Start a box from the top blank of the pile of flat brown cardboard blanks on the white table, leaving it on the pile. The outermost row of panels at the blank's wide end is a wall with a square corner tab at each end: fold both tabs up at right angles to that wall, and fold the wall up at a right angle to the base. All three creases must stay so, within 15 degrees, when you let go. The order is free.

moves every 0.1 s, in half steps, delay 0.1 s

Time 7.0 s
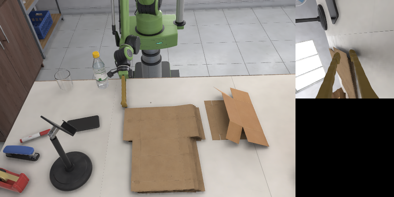C546 R463723454502546411499589546029e477579571

R496496486498502499500
R494496474
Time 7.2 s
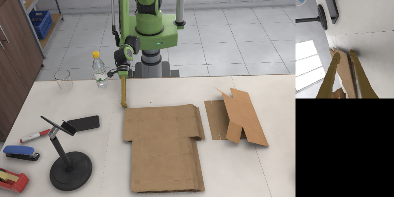C546 R463723453501545411500589545030e477580570

R495498475
R498496483
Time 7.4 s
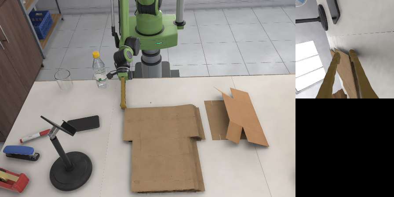C546 R462723449501545411500589545030e477580569

R499496490
R499496497
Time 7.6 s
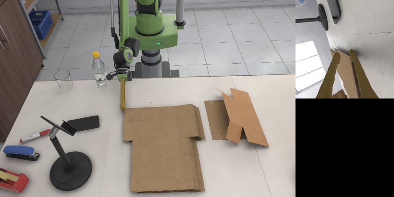C546 R462723448501545411500589545030e477581569

R500492500498498504500
R503484499495494509500
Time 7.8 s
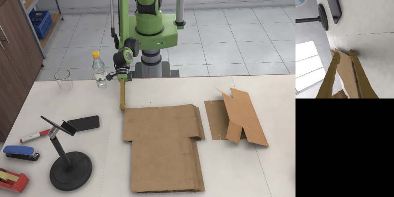C546 R462722448501545411498589545030e477580569

R506478501491490516500
R508476502488484523500
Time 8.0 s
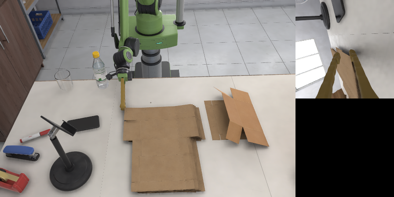C546 R463720448502542409492590542030e477580570

R510474503486480526500
R511474501486480526500
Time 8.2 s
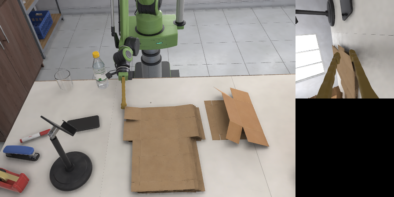C546 R464717448505538408480591536030e476580570

R514476503486480526500
R514480503486480526500
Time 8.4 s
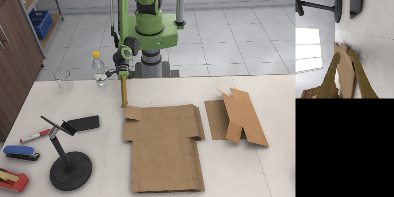C546 R466715448508534406468590530030e476580570

R512482502485482528500
R512488502485482528500
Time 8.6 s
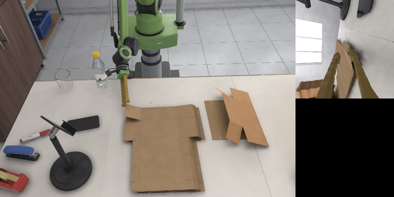C546 R468713448512528405454586520030e475581569

R519500494486480526500
R524512486486480526500
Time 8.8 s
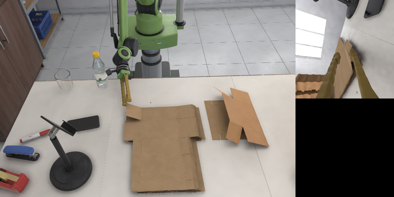C546 R469713447516526405446583514030e474583567

R524518481486480526500
R520514484487480525500
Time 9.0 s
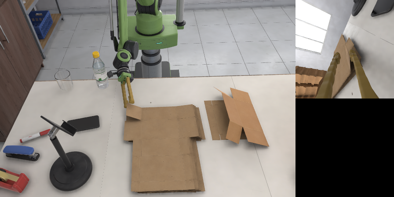C546 R472715445520522405437578505030e473587562

R512508491491488516500
hold
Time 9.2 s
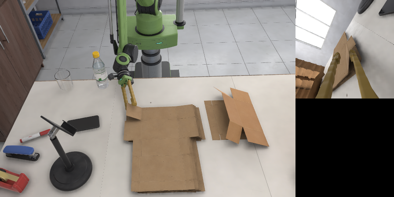C546 R474717444523520405432573499030e472589559

hold
hold
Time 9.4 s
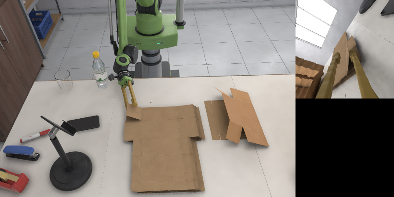C546 R474716444524520405432573499030e472589559

R502498501502500501470
R504498502502502501500
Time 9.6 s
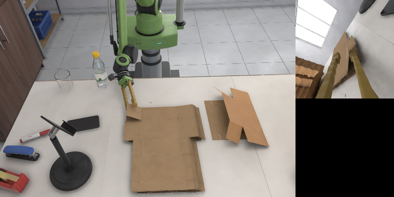C546 R474717444523521405432573499029e472589560

hold
R501496503499500502500
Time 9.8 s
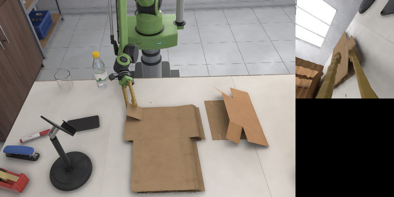C546 R474717444523521405432573500016e473589560

R504492502499500511500
R506488501499500522500
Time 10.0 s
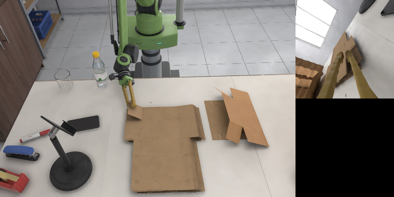C546 R475716444521522405428569499002e474588560

R511484501500500530500
R512484502502500535500
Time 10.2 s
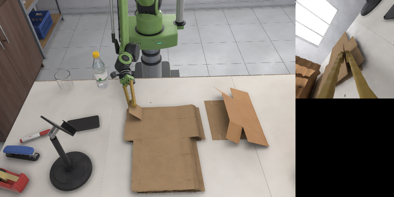C546 R476714444519524405420560500001e476585563

R513484500505500537500
R514482496510500537500
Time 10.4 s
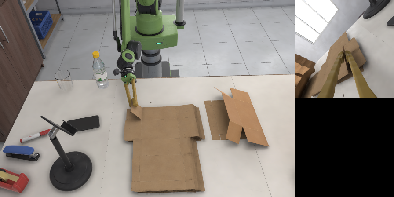C546 R477713443516528405414551500000e479582566

R514484496512498536500
R515484497513498534500
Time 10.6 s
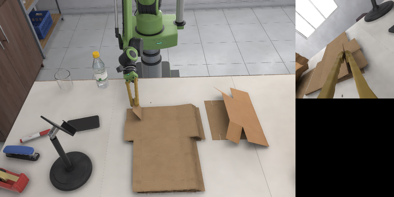C546 R479712443512534407407538502000e483578571

R515486494513498534500
R517488493513496534500
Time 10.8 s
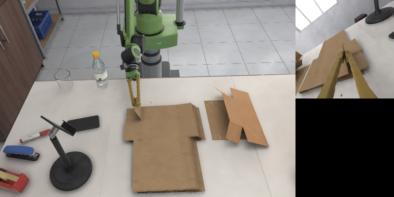C546 R481710442507542410402522503000e486575575

R515490492516496534500
R515490492517494532500
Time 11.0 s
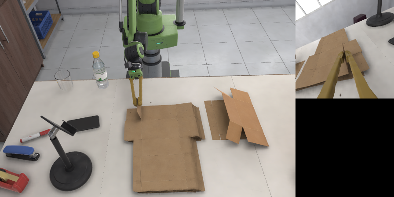C546 R482709441504547412401512502000e489573579

R513490489521494528500
R510490485526494523500
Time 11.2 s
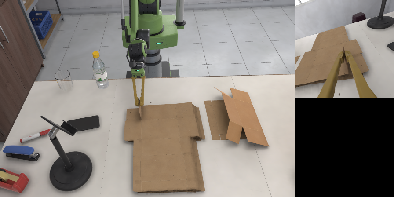C546 R484709440500554416400501500000e491571582

R505490482532496513500
R502492480535498503500
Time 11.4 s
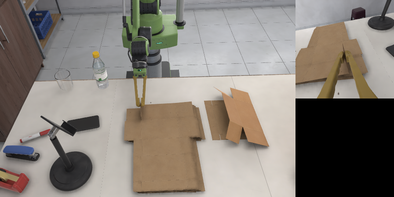C546 R485708438498564423400495498000e492569585

R500494479537500499500
R500496479537500499500
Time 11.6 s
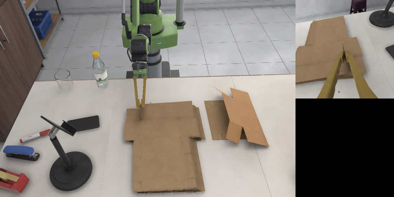C546 R485707435499575434400496497000e492569585

R499498477536500501500
R499498477536500501500
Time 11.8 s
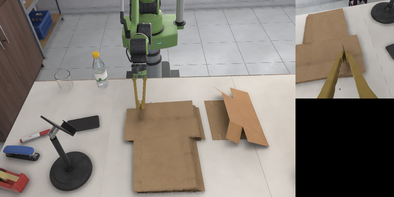C546 R484707433498584445400496497000e492571583

R501500478535500498500
R501504478535500498500
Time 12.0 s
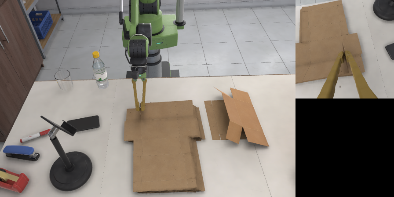C546 R484707430498591458400496496000e492573578

R501506478537500499500
R501508478537500499500
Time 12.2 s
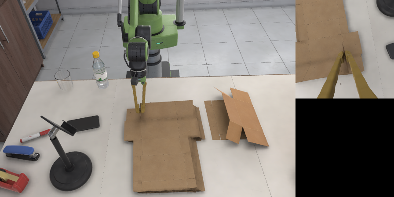C546 R484707428498596472400497496000e492577572

R501510478535500498500
R500512479534500500500
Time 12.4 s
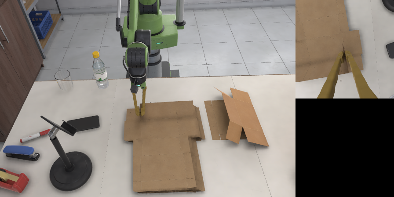C546 R484708426499599486400498495000e492582564

R502514480536500501500
R502514480537500499500
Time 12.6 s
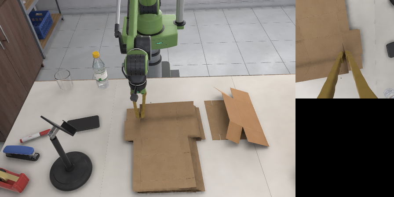C546 R484709423498600500400498495000e492589556

R501516482535500498500
R500518484534500500500
